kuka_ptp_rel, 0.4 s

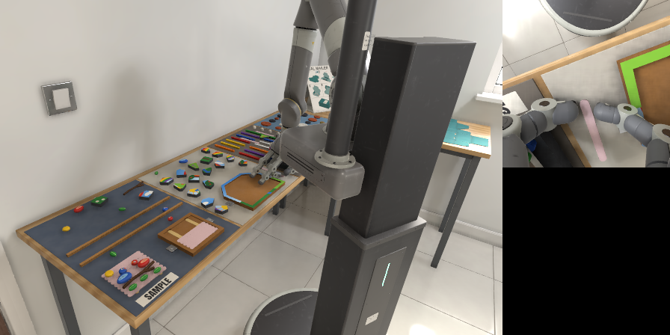R joints 12 42 6 138 -24 2 -79, 386 -19 806, -1 6 -100, -9 99 6, 17, tips 0 -21 157, 30 124 157, 0 19 160, -30 125 157. Torso joints 826. Base. Camera -552 644 1414, 78 -43 -45, -46 -88 4

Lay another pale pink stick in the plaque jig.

PTP_REL {A1 0.02, A2 0.14, A3 -0.04, A4 -0.10, A5 -0.03, A6 -0.03, A7 -0.01}
GRIP(9.2)
SET_thumb({thumb_x 0.0, thumb_y 4.9, thumb_z 0.9})
SET_middle({middle_x 0.0, middle_y -4.6, middle_z 0.1})
